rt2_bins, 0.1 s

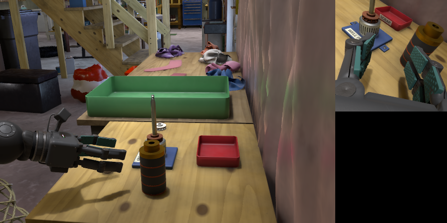R 639 -314 76, 85 39 -34, 42 -91 1, 62. Base. Camera 772 -1021 418, 0 95 -33, 100 -1 -4

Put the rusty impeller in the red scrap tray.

0 134 142 133 124 138 131 113 128 128 128
